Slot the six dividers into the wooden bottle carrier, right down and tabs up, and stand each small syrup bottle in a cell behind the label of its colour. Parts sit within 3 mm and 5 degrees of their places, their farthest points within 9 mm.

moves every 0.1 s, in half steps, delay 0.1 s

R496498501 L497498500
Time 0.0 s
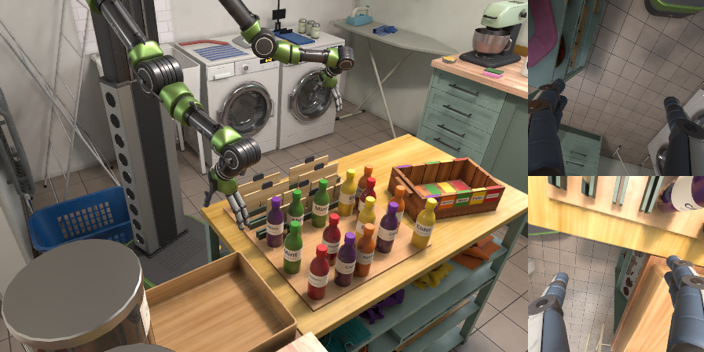C534 R481689473500600501579501439126t500425646i512574647m488574647e435603516 L577690671500600500421500561126t500575645i512426647m488426647e506618656

R500502497493500493500 L504496502503494493500
R506504491483500483500 L516496509507482483500
R507502493475500471500 L525494512513472474500
R504492495468500464500 L530492515514466468500t500499500i500501500m500501500
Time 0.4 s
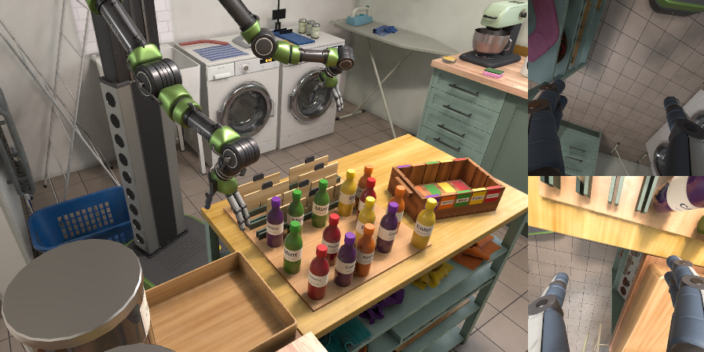C534 R482690472504600496579494439126t500425646i512574647m488574647e433606518 L579690672504600502418502558126t500575645i512426647m488426647e505618656

R495480503465500461500 L530488515516462467500t500491500i500509500m500509500
R485466510465500461500 L530486515513462466500t500488500i500512500m500512500
R467472530468500464500 L529486517513460466500t500489500i500511500m500511500
R445492558475500471500 L529484517512460465500t500489500i500511500m500511500
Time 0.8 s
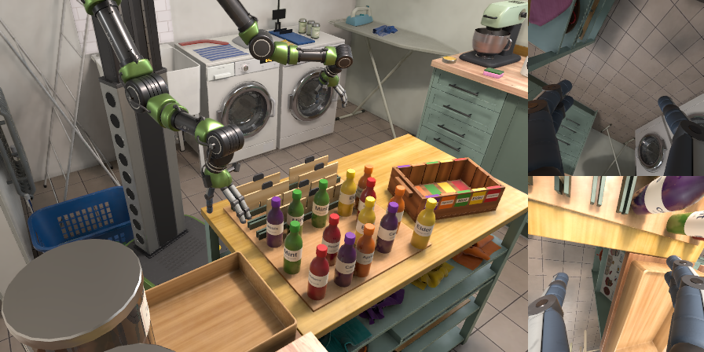C534 R483687472524595479575468443126t500425646i512574647m488574647e420621530 L584688674520597513410513541112t500565646i512436647m488436647e503620656

R425520581482498478500 L524482517512460468500t500489500i500511500m500511500
R414542597 L521480517510460466500t500489500i500511500m500511500
R410554602 L517478517510460469500t500489500i500511500m500511500
R407558604 L517478517509458467500t500489500i500511500m500511500
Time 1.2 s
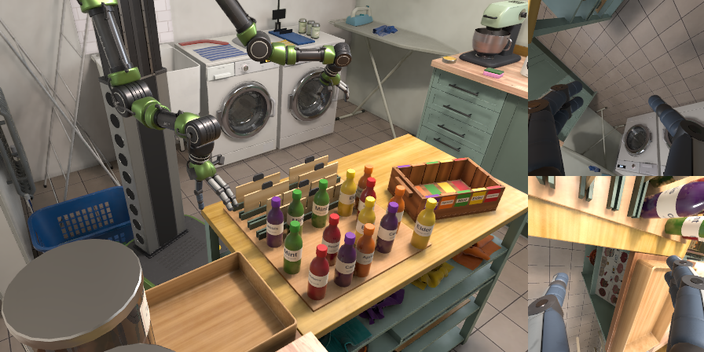C534 R472690483535589470571454447126t500425646i512574647m488574647e402633546 L589686677533591524407528522085t500552646i512449647m488449647e501621656

R404554603502498499500 L514476517507458468500t500489500i500511500m500511500
R401548603 L511478516505458469500t500489500i500512500m500512500
R397540604 L507476517505456469500t500489500i500512500m500512500
R395532605502498499500 L504476517504456471500t500488500i500512500m500512500
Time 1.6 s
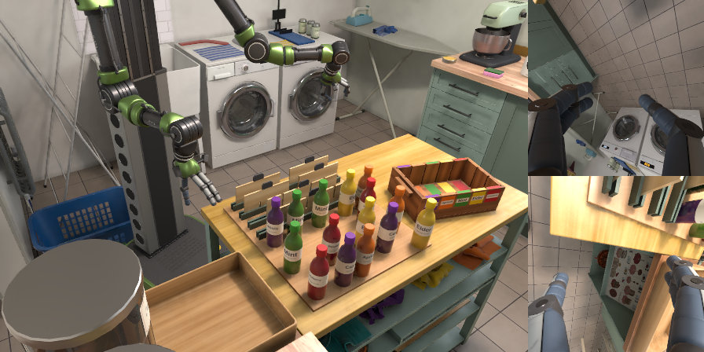C534 R458698500535589470571454447126t500425646i512574647m488574647e386637561 L592682680541584536410543502058t500538646i512463647m488463647e499623656

R392524604502498499500 L501474516504456471500t500488500i500512500m500512500
R389516604 L500474514502456472500t500487500i500513500m500513500
R388506602502498499500 L498474514502456472500t500487500i500513500m500513500
R388498602 L495476513502454472500t500495498i500504499m500504499
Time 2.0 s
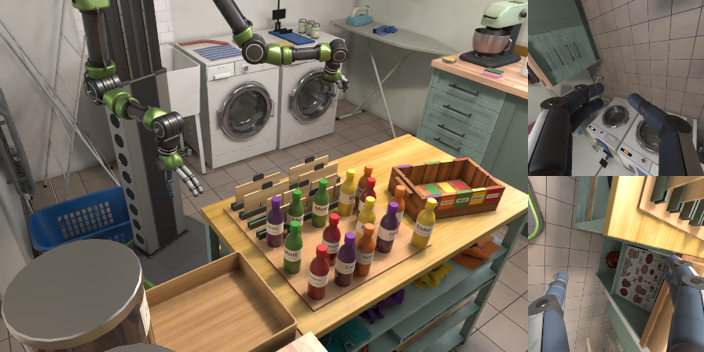C534 R441702516536589471572454448126t500425646i512574647m488574647e369636575 L593679683543576548419557483028t500523646i512478647m488478647e497624655

R387492600504498499500 L492476513499454471500t500487495i500510497m500510497
R386488599 L491476511498454472500t500495499i500504499m500504499
R390506591505500504500 L487476509496454473500t500491498i500508498m500508498
R399536582507500507500 L484480509496454473500t500505502i500498501m500498501
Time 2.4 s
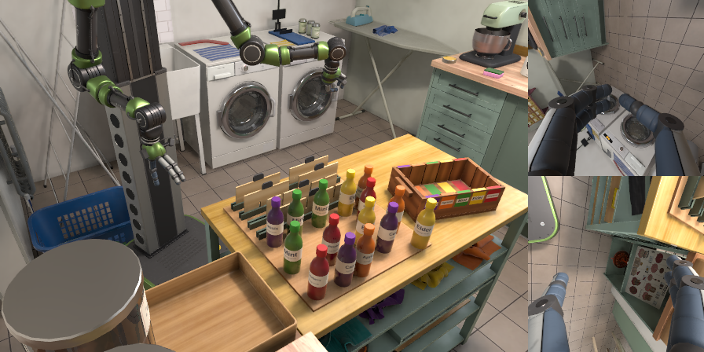C534 R424701532536589473572455448126t500425646i512574647m488574647e351630589 L592675686541570558435567464009t500512643i512486645m488486645e494625655

R416576565510500510500 L482480505496454473500t500499500i500502500m500502500
R432606550511500512500 L481482504494454475500t500505502i500497501m500497501
R444626539512502514500 L480480502493454476500i500498501m500498501
R450634533511502516500 L478484500493454476500
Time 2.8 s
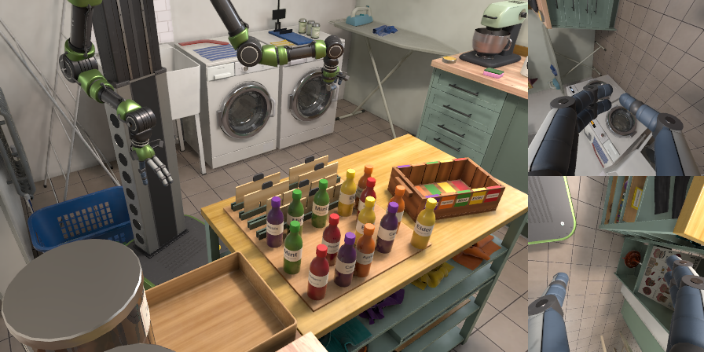C534 R411713542532592477574461446126t500425646i512574647m488574647e343624595 L589672687535566566456574449010t500514645i512487646m488487646e492627655

R448636534513502518500 L476484500491454477500
R446634538513502518500 L474484498491454477500
R439628542514502517500 L475486496488454476500
R433624547514502517500 L473488492487454478500
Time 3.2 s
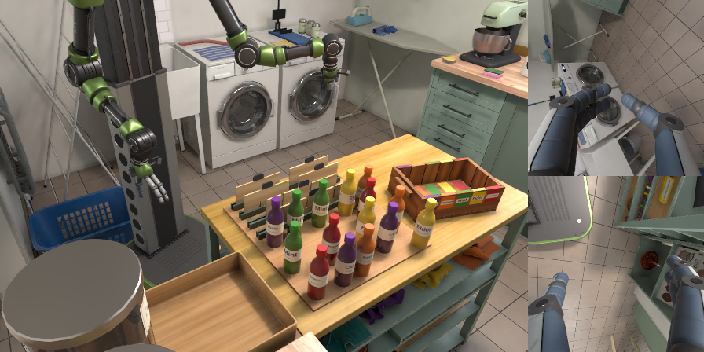C534 R404734548523596483577471442126t500425646i512574647m488574647e347627592 L586670687526566571480575437014t500516645i512485646m488485646e490628655

R426620551514502517500 L472490491487454478500
R422614556514502520500 L470490489485454479500
R424600555513502518500 L471490486485454479500
R430584554511502516500 L473492485484454480500
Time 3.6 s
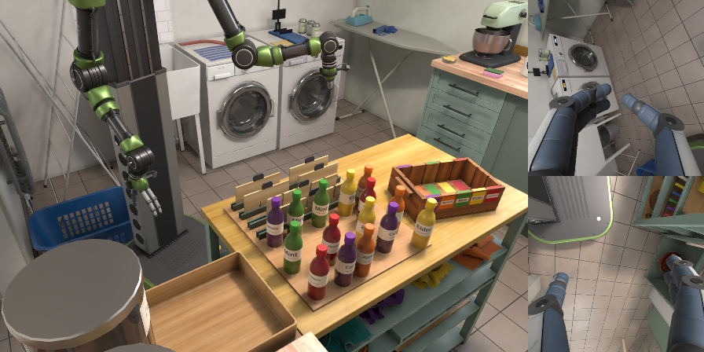C534 R392753556513599490578483440126t500425646i512574647m488574647e353630588 L582668686516569571506571430014t500516645i512485646m488485646e487629655

R445560540510502510500 L472492481482454481500
L472492481480454482500
L472492478480454482500
R493504505501500502500 L473494475479454483500
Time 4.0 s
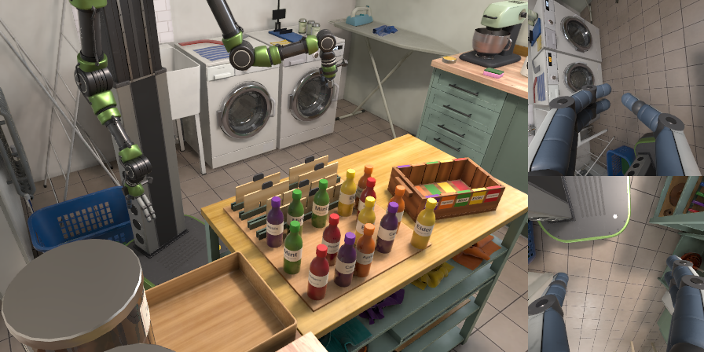C534 R384762562508600494578490439126t500425646i512574647m488574647e358633585 L578668683506574567530562428014t500516645i512485646m488485646e484630654

L473496472479454483500
L474496469477454484500
L474494467477456484500
L477494463475456486500
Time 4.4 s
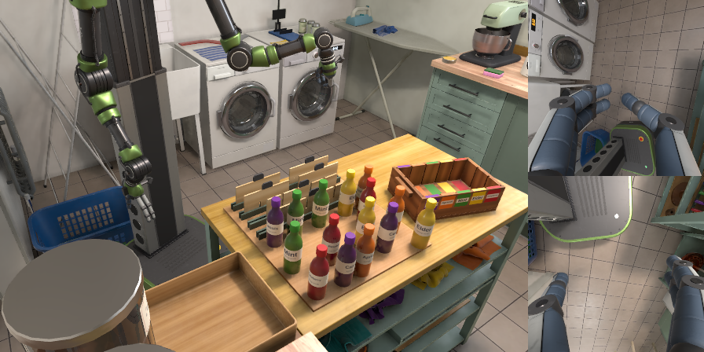C534 R384762562507600495578491439126t500425646i512574647m488574647e358633585 L574667678497581558553551432014t500516645i512485646m488485646e482631654

L478492462474456484500
L480492460473456485500
L481492459473456485500
L483490458472458488500
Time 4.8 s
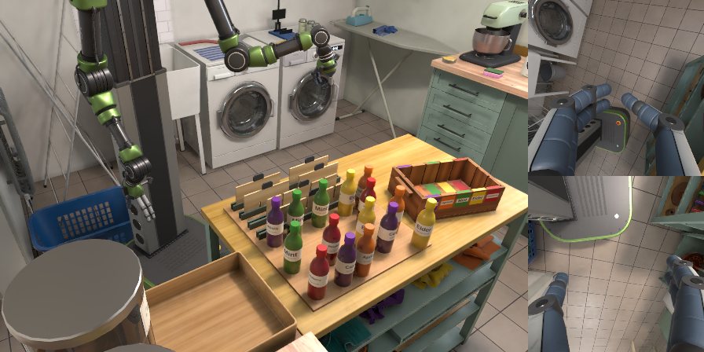C534 R384762562507600495578491439126t500425646i512574647m488574647e358633585 L570667672492589545572536441014t500516645i512485646m488485646e479632654

L484490455470458489500
L484488453469458487500
L486486451468458488500
L487484450468460488500
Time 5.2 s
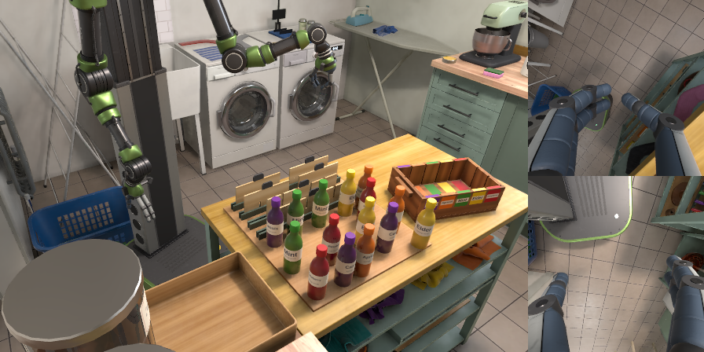C534 R384762562507600495578491439126t500425646i512574647m488574647e358633585 L568665664490595528586523454014t500516645i512485646m488485646e477633654

L489482449466460490500
L489480449467462491500
L491484460471470493500
L494488475482480495500
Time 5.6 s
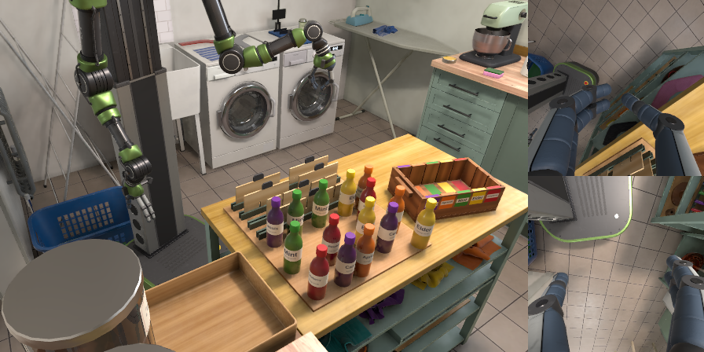C534 R384762562507600495578491439126t500425646i512574647m488574647e358633585 L567663656491599508595511471014t500516645i512485646m488485646e474634654

L496494488
hold
hold
hold
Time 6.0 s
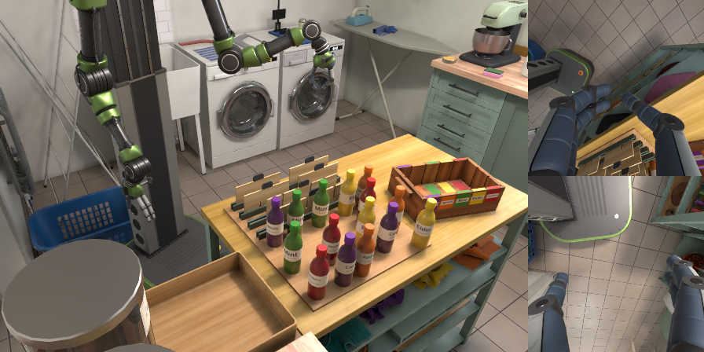C534 R384762562507600495578491439126t500425646i512574647m488574647e358633585 L566662654492600502597508476014t500516645i512485646m488485646e473634654

hold
hold
hold
L496498501
hold
hold
L496498501
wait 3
B500500497
B501499488
B502498476
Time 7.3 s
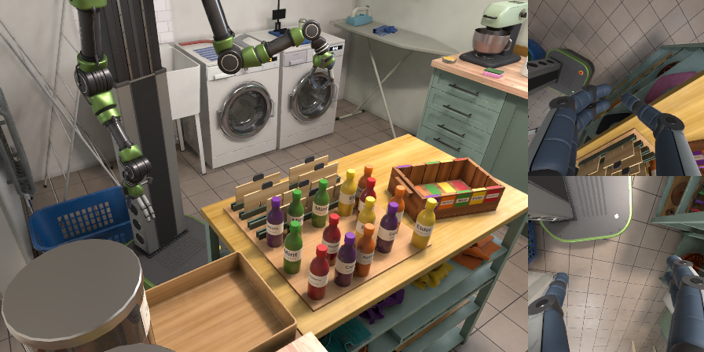C534 R384762562507600495578491438126t500425646i512574647m488574647e358633585 L566662653492600502597508476014t500516645i512485646m488485646e473634654

R499500498 B503497463
B504496452
B504495443
B505494435
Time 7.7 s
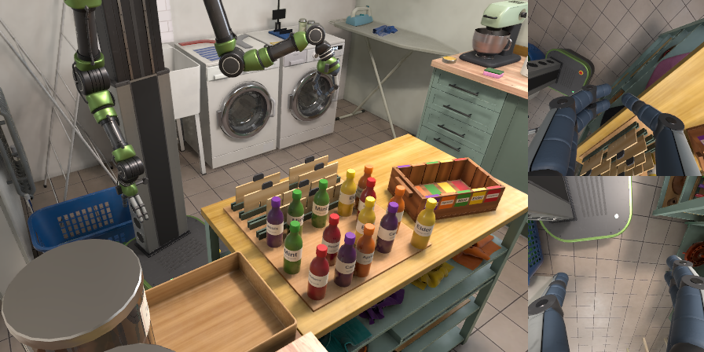C534 R377762563506600494570491429126t500425646i512574647m488574647e355633587 L569662631492600503593508465014t500516645i512485646m488485646e476634645

B505494428
B506494423
B506493420
B506493419
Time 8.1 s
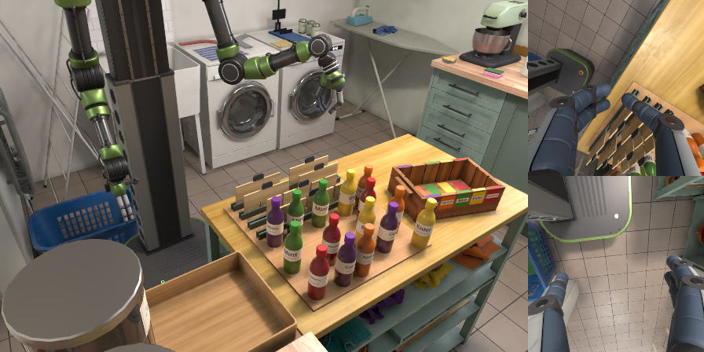C534 R365762565505600493554491416126t500425646i512574647m488574647e349633594 L567662591493600505584508446014t500516645i512485646m488485646e479634625

B505493421
B505494425
B505494430
B505495436
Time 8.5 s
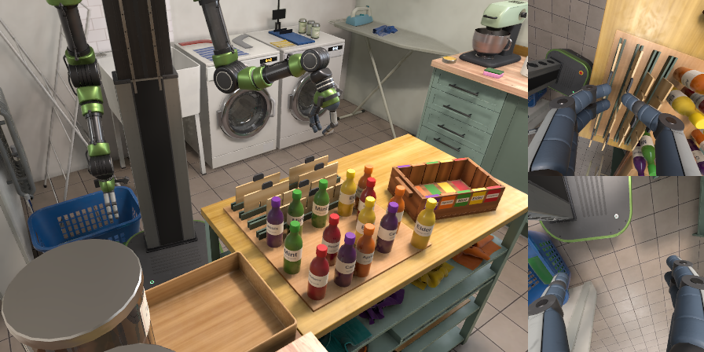C534 R353762570503600492534491406126t500425646i512574647m488574647e344633602 L556662550494600506569508428014t500516645i512485646m488485646e477634603

B504495445
B503496456
B503497467
B502499479
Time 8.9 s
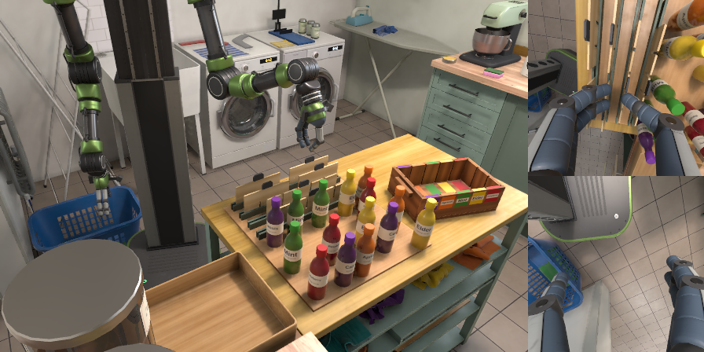C534 R346762575502600491519491402126t500425646i512574647m488574647e342633609 L544662525495600507558509419014t500516645i512485646m488485646e473634588

hold
hold
hold
hold
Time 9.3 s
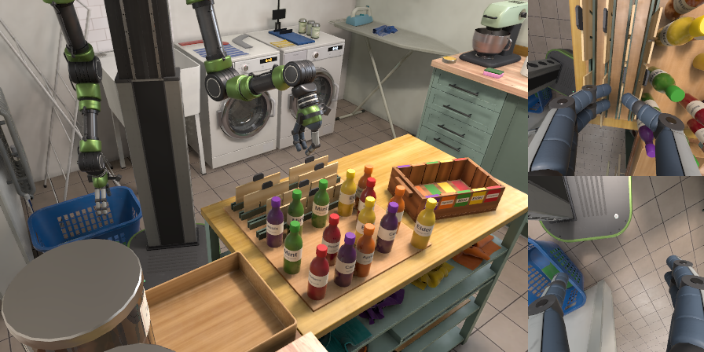C534 R345762576502600491517491402126t500425646i512574647m488574647e341633610 L542662521496600507555508417014t500516645i512485646m488485646e472634584

hold
hold
L501510494
L507526489500502500500
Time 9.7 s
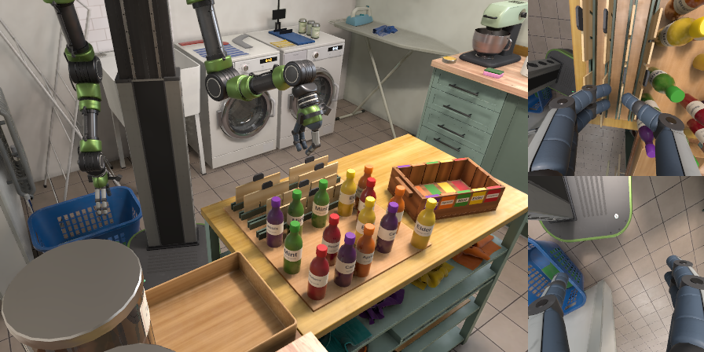C534 R345762576502600491517491402126t500425646i512574647m488574647e341633610 L542662521496600507556508417014t500516645i512485646m488485646e472634584

L507564487
L506594491
L501608496
L500598500
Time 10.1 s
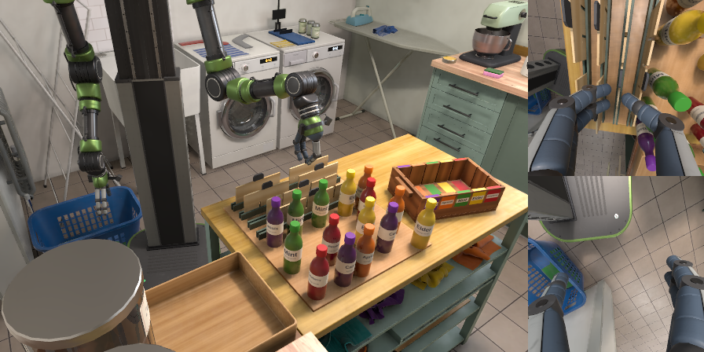C534 R345762576502600491517491402126t500425646i512574647m488574647e341633610 L543672519495600507555509417014t500516645i512485646m488485646e472634584

L498568502
hold
hold
hold
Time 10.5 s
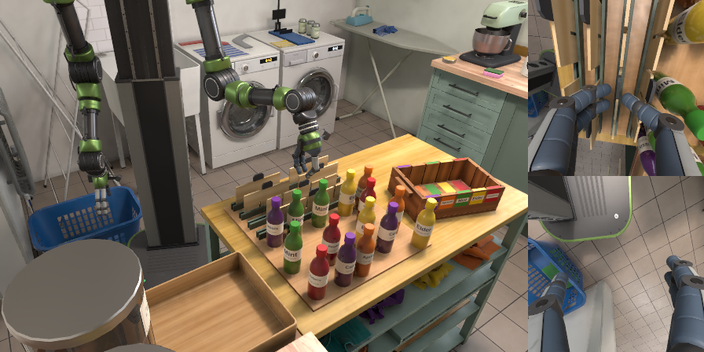C534 R345762576502600491517491402126t500425646i512574647m488574647e341633610 L543683519495600507555509417014t500516645i512485646m488485646e471635586

hold
hold
L500510500
L498522500
L498534500
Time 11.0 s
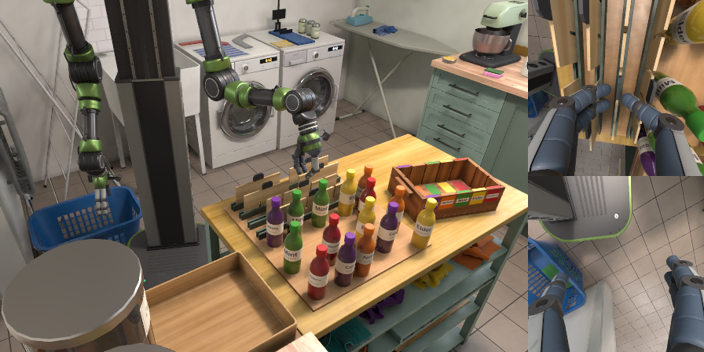C534 R345762576502600491517491402126t500425646i512574647m488574647e341633610 L543683519495600507555508417014t500516645i512485646m488485646e470635586

L498540500t500496500i500504500m500504500
L498542500i500505500m500505500
L500540502t500495500i500505500m500505500
L500530502t500495500i500505500m500505500
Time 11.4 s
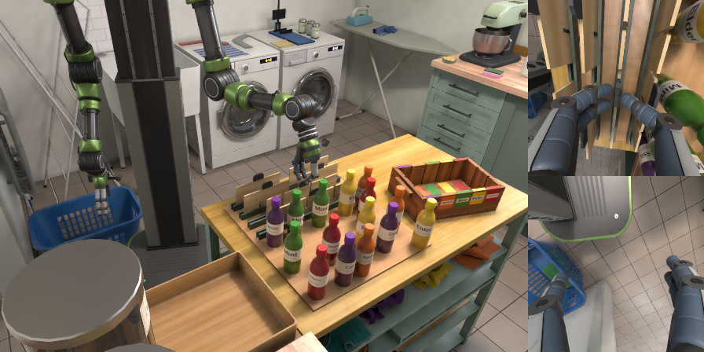C534 R345762576502600491517491402126t500425646i512574647m488574647e341633610 L543689519495600507555509417009t500513645i512488647m488488647e470635586

Lt500495500i500505500m500505500
Lt500501500i500505500m500502500
Lt500492496i500506497m500506497
Lt500483491i500512494m500513494
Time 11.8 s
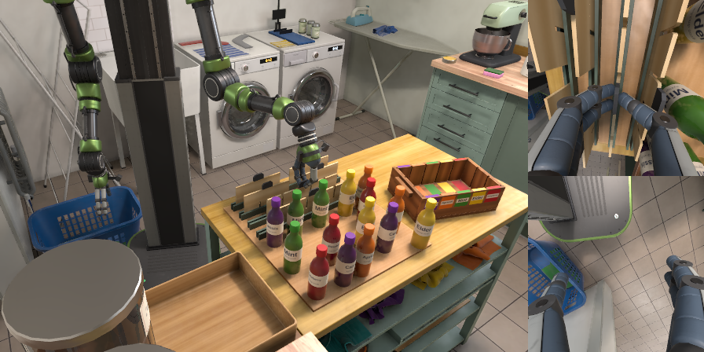C534 R345762576502600491517491402126t500425646i512574647m488574647e341633610 L543693519496600507555508417002t500511646i512492647m488491647e470635586

L498500502t500476487i500517491m500517491
Li500517491
Lm500518491
L498494502t500479488i500518491
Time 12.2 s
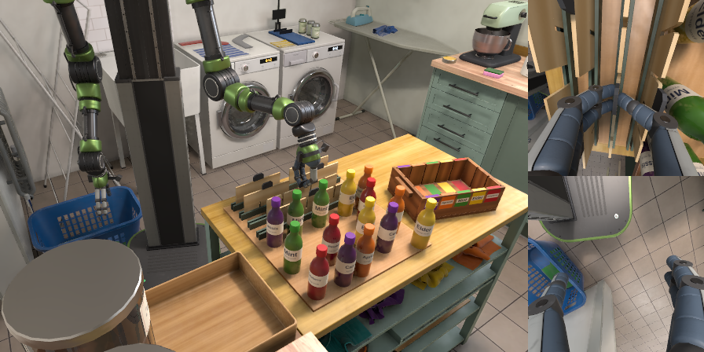C534 R345762576502600491517491402126t500425646i512574647m488574647e341633610 L543693519495600507555508417000t500508644i512492646m488492646e470635586

L498472502
L500442502
L500406502
L500380502
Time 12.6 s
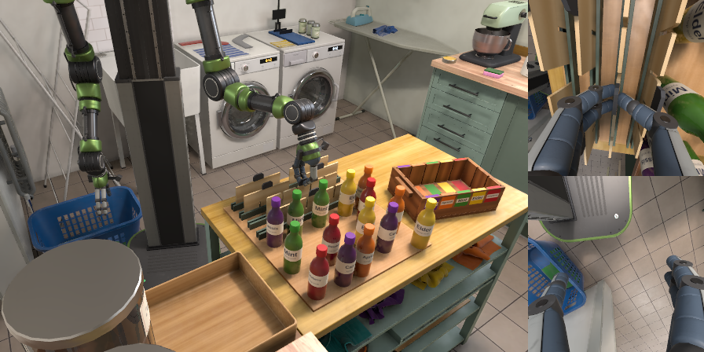C534 R345762576502600491517491402126t500425646i512574647m488574647e341633610 L543690519495600507555508417000t500508644i512493646m488492646e470635586

L500362502
L498356502
L498352502
L498356502
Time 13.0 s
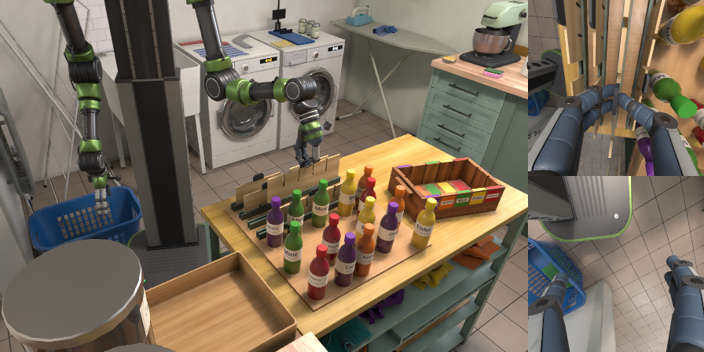C534 R345762576502600491517491402126t500425646i512574647m488574647e341633610 L543671519496600507555508417000t500508644i512493646m488492646e472634584

L498370502
L498392502
L500426502
hold
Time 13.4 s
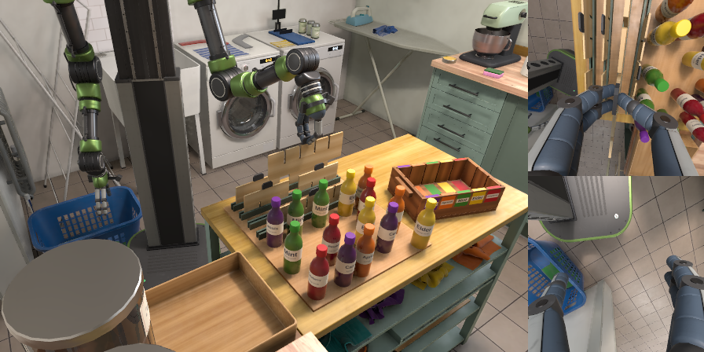C534 R345762576502600491517491402126t500425646i512574647m488574647e341633610 L543650519496600507555508417000t500508644i512493646m488492646e477632580

hold
L497494503500500502500
hold
hold
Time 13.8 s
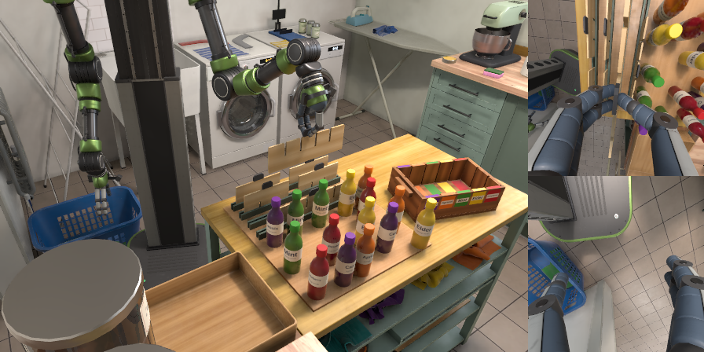C534 R345762576502600491517491402126t500425646i512574647m488574647e341633610 L543646519495600507555508417000t500508644i512493646m488492646e479631578

L498498502
B499504500
B497510500
B494518500
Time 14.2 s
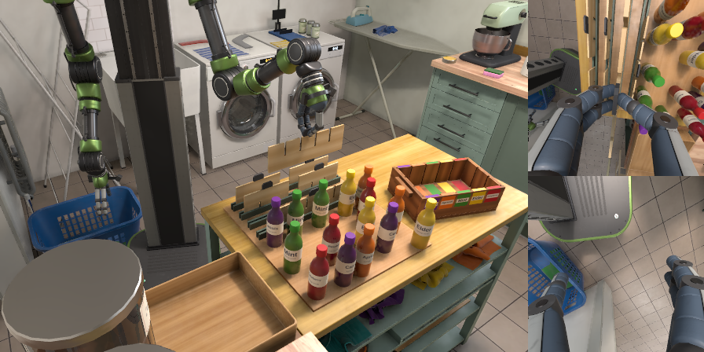C534 R346762576502600491517491402126t500425646i512574647m488574647e342633610 L543645519495600507555509417000t500508644i512493646m488492646e480631578

B492526500
B490534500
B489540500
B487546500
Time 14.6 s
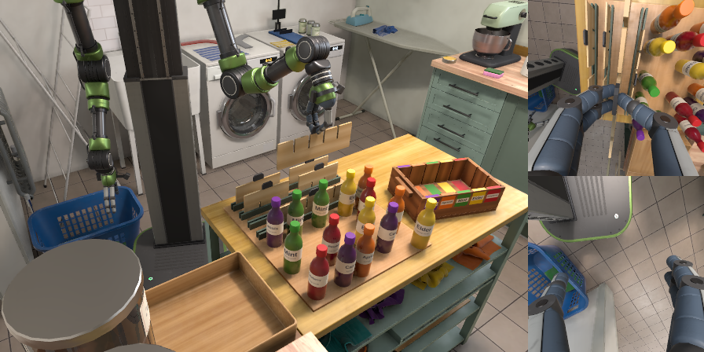C534 R354762581502600491517491402126t500425646i512574647m488574647e351633615 L552645523495600507555508417000t500508644i512493646m488492646e489631583

B485551499
B483556499
B482559499
B482563500
